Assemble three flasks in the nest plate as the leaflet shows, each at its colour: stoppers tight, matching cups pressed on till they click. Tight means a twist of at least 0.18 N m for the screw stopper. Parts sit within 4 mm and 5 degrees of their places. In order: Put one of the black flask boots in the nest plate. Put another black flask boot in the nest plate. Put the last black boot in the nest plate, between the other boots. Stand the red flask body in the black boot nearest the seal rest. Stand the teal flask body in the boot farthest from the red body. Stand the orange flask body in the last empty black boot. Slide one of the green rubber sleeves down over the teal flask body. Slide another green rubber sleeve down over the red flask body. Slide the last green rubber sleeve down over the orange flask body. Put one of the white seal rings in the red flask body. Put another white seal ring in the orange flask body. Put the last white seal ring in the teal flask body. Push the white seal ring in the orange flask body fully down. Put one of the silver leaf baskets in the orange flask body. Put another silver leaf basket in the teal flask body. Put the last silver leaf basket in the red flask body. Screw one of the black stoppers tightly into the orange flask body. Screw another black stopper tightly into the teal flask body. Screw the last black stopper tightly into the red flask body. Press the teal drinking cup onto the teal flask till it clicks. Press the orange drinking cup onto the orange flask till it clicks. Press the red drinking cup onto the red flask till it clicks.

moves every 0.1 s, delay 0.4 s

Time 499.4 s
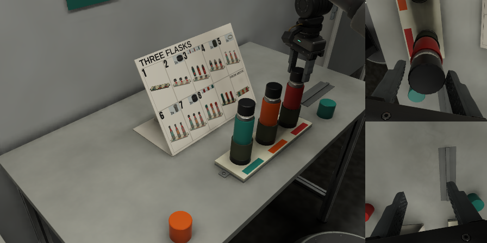C535 R628606570500600500579500439056e687522579 L587623488500600500434500575056e546529451

L500500499500461500500
L500500499500484500500
hold
L500500500
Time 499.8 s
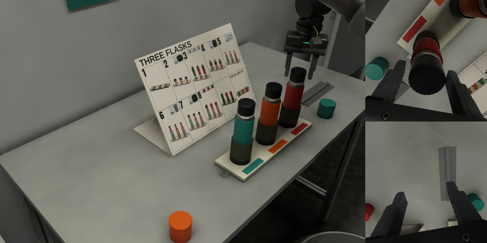C535 R628606570500600500579500439056e687522579 L587623489500600500400500507056e545532451

hold
hold
L499500500
L499500500500500500476
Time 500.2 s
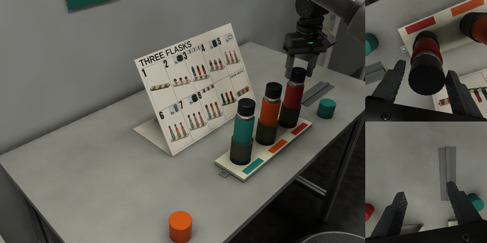C535 R628606570500600500579500439056e687522579 L587623489500600500401500483056e544533451

hold
hold
hold
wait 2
L500501500
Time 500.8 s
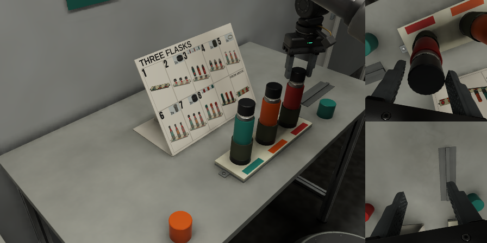C535 R628606570500600500579500439056e687522579 L587623489500600500401500483044e544533451

L500502500
L500503500500513500500
L500503500500537500500e502495500
L500503500500556500500
L500503499500563500500
L500503499500565500500e504492500
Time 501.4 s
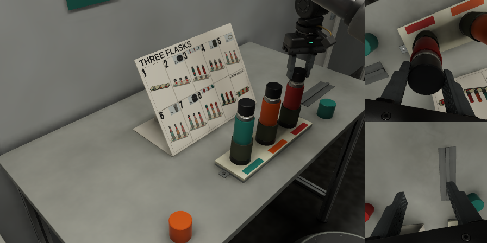C535 R628606570500600500579500439056e687522579 L587623489500600500400500494043e544533451

L499503500500565500500
L499503500500565500500
L500503500500565500500e505493501
L500503500500566500500
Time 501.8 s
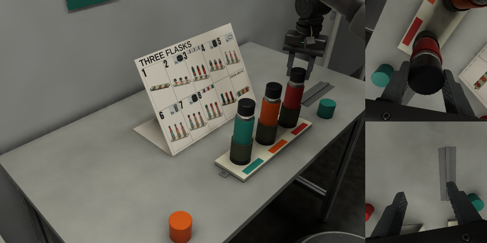C535 R628606570500600500579500439056e687522579 L587623489500600500422500563043e546529451

L500503500500565500500
L500503499500565500500e505492501
L500503499500564500500
L500503499500564500500
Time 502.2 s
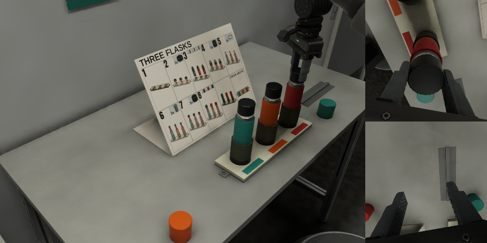C535 R628606570500600500579500439056e687523579 L587624489500600500500500600043e547526451

L499503500500565500500e507491501
L499503500500565500500
L500503500500565500500
L500503499501565500500e508492502
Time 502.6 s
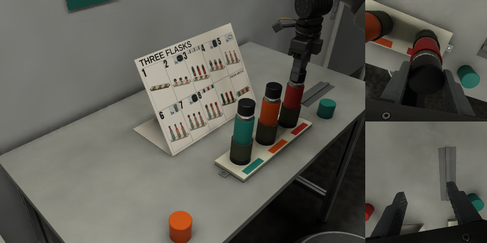C535 R628606570500600500579500439056e687522579 L587624489500600500584500555043e550522451

L500503499500565500500
L500503500500565500500
L500503500500565500500
L499503500500565500500e508492501
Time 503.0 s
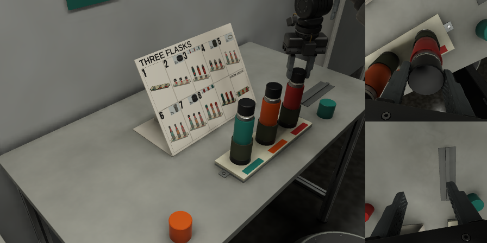C535 R628606570500600500579500439056e687522579 L587624488500600500595500470043e553518451

L500503500500565500500
L500503500500565500500
L500503500500565500500e509493502
L499503500500565500500
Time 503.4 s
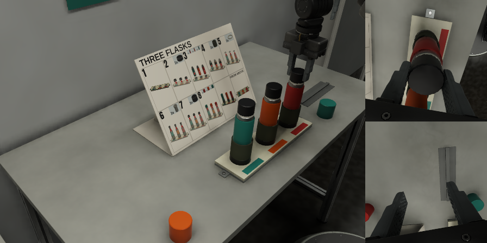C535 R628606570500600500579500439056e686522579 L587624489500600500548500412043e556515451

L500503500500564500500
L500502500500552500500e509494502
L500501500500528500500
L500500499500509500513
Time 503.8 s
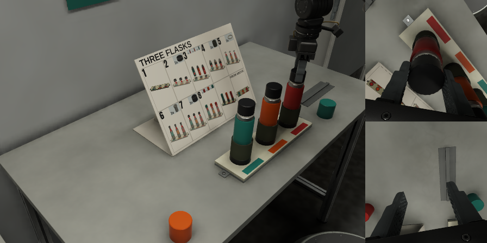C535 R628606570500600500579500439056e687522579 L587624489500600500452500412043e559511452

hold
hold
hold
hold
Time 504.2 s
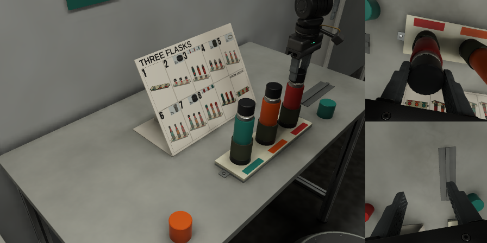C535 R628606570500600500579500439056e687522579 L587624489500600500424500435043e562509452

hold
L500500500500488500500
L500500500500467500500
L500500500500449500500
L499500500500442500500e492506499
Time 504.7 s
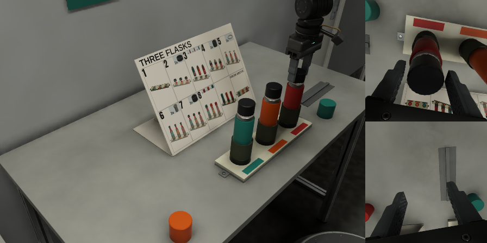C535 R628606570500600500579500439056e687522579 L587624488500600500424500435056e561509452

L499500500500441500500
L500499500500442500500
L501500500500441500500
L500500500500440500500e493508499
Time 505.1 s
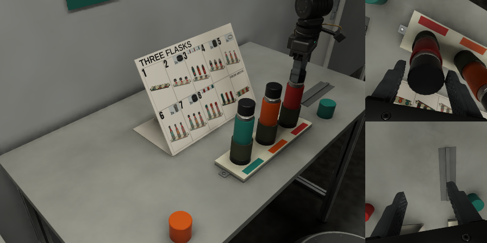C535 R628606570500600500579500439056e687522579 L587624488500600500464500407056e559512452

L500500500500441500500
L500500499500442500500
L500500499500441500500e493508500
L500500500500441500500
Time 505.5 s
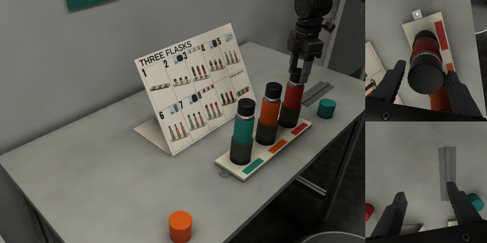C535 R628606570500600500579500439056e687522579 L587624489500600500552500415056e555515451

L500500500500441500500
L500500500500441500500
L500500500500453500500e497505500
L500500500500475500500
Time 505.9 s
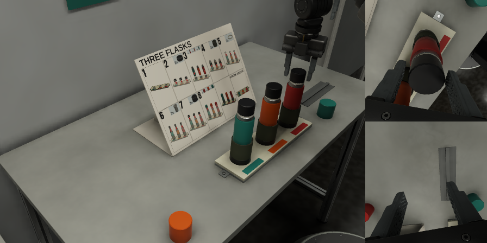C535 R628606570500600500579500439056e687522579 L587624488500600500595500469056e552518451

hold
L501500499
hold
hold
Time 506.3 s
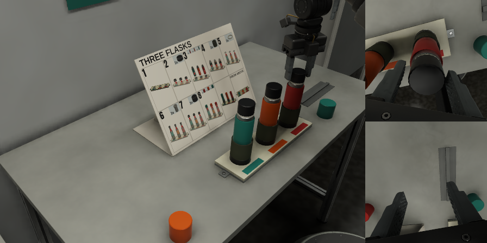C535 R628606570500600500579500439056e687522579 L587624489500600500592500540056e551521451

L500500500
L501500500500500500476
hold
hold
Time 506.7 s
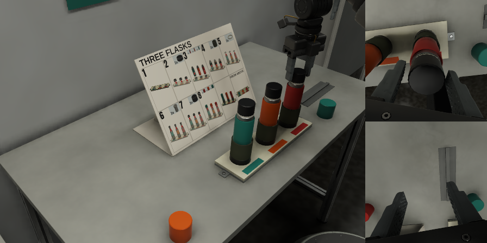C535 R628606570500600500579500439056e687522579 L587624488500600500591500541056e550521451

hold
hold
L500502500
L500504500500504500500
L500504500500521500500
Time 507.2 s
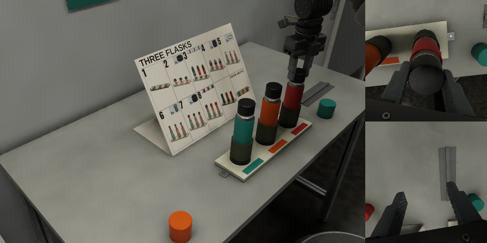C535 R628606570500600500579500439056e687522579 L587624489500600500591500541042e551521451

L500504500500541500500
L499504500500552500500
L499504500500555500500
L499504500500555500500e508493502
L500504500500556500500e509492502
L499504500501556500500e508493502
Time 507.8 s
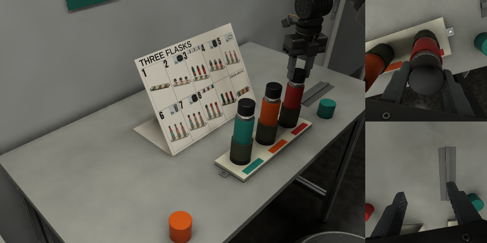C535 R628606569500600500579500439056e686522579 L587624489500600500600500496042e552519451

L500504500501556500500e507495502
L499504500500556500500e507495502
L499505500500554500500e508496503
L499508500500546500500
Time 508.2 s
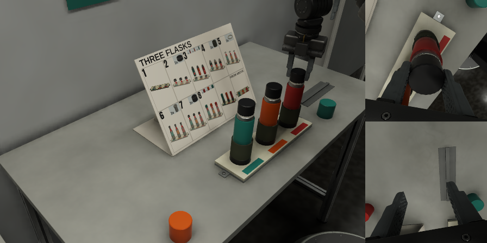C535 R628606569500600500579500439056e687522579 L587624489500600500570500429042e555516452

L500512500500537500500
L500512499500531500500
L499513499500528500500e494513504
L499501501500495500500e500501500
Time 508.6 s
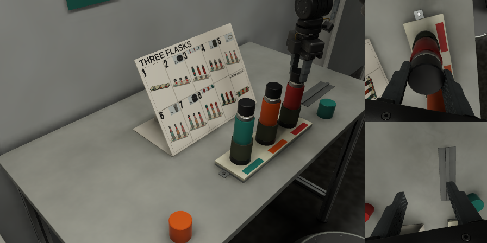C535 R628606570500600500579500439056e687522579 L587624489500600500513500401042e558513452

hold
hold
hold
hold
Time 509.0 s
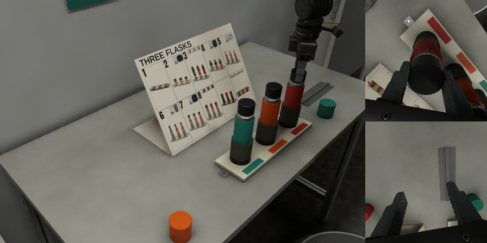C535 R628606569500600500579500439056e687523579 L587624489500600500481500402042e558513452

L500500500
L499499500500500499514
hold
L500498500
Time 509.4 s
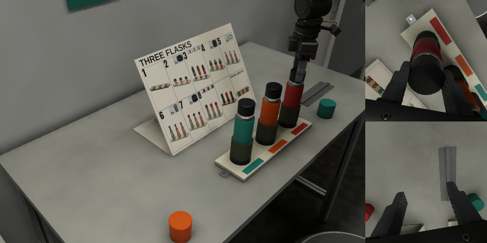C535 R628606570500600500579500439056e687522579 L587624489499600500491500400042e559513452

hold
hold
hold
hold
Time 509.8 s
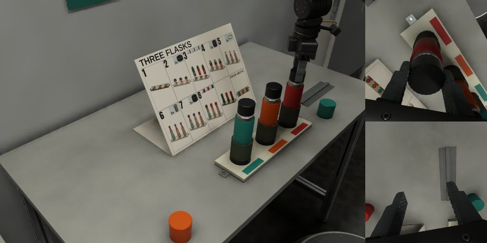C535 R628606570500600500579500439056e687522579 L587624489500600500491500400056e558513452

L505486502500498499516
L512474505501494497500
L528479512503487494500
L541498517504480491500
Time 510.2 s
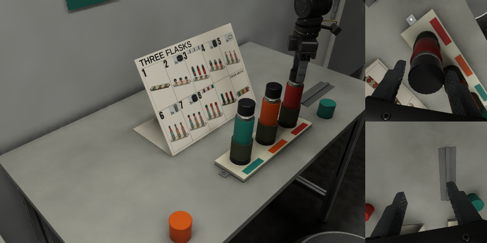C535 R628606570500600500579500439056e687522579 L587624489500600500491500400056e558512452

L545520520504479489500
L541535520503481489500e500538525
L536544518503483490500
L536546516502483490500
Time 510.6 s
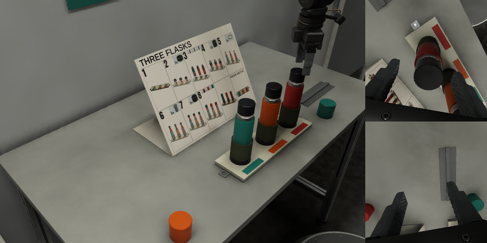C535 R628606569500600500579500439056e687522579 L597617493507600504507504400072e559511451

L535546515502484490500e498559521
L534546514502484490500e496566517
L529540512501486492500e495565511
L523532510501489493500e499555507
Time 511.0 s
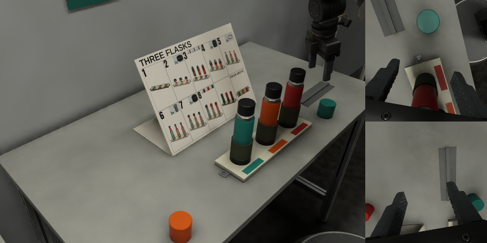C535 R628606570500600500579500439056e686522579 L610631500518598510530504405072e560528461

L513519506501494496500
L505507502
hold
hold
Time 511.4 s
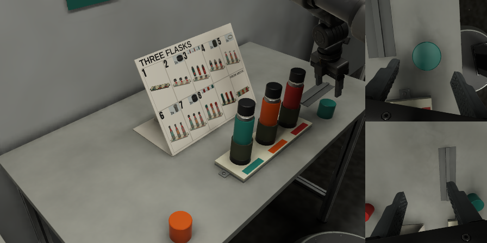C535 R628606570500600500579500439056e687523579 L623647506527595516549500413072e558552467

hold
L500510500e497515500
L500520500e497527498
L500528500e498534498
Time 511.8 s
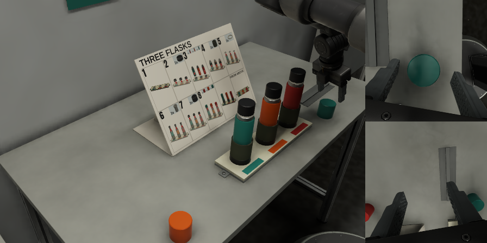C535 R628606570500600500579500439056e687523578 L625651507529594518552500415072e558555467

L499528500e500532498
L500524499e499528497
L500516500e498521496
L500510500
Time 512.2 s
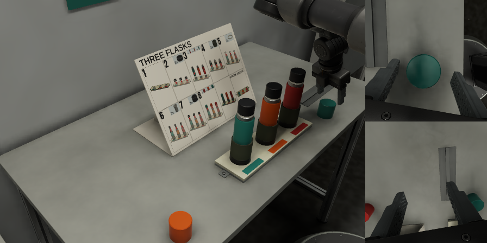C535 R628606570500600500579500439056e686522579 L625657507529594518552500415072e558563466

hold
hold
L500499499500500500469
hold
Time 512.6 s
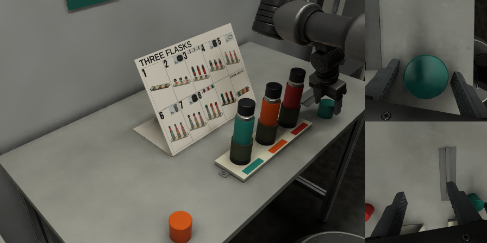C535 R628606570500600500579500439056e687522579 L625664507529594518552500414072e558573465

hold
L500500500
hold
hold
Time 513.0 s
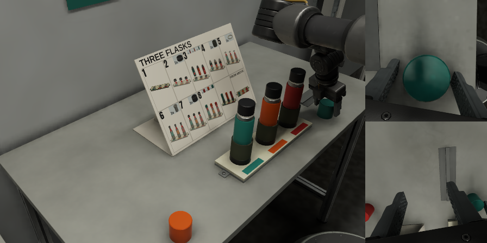C535 R628606570500600500579500439056e687522579 L625665507529594518552500414054e558573465

L497485497
L493470494
L487456490
L483452485
L480449482
